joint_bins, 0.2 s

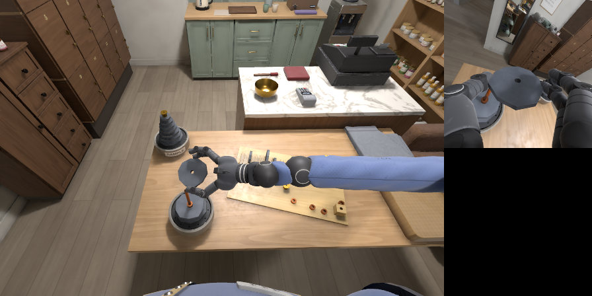R joints 57 50 -94 133 -5 -20 120, 531 97 1118, 28 89 -37, 90 -10 43, 105, tips 0 -63 178, 15 70 178, -15 58 180. Torso joints 915. Base. Head 0 50. Camera 133 -7 1727, 64 0 -77, 0 -100 0

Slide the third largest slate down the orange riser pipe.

114 124 126 126 145 135 153 150 128 128 128 128 128 128 128 128 128 128 128 128 128 128 128
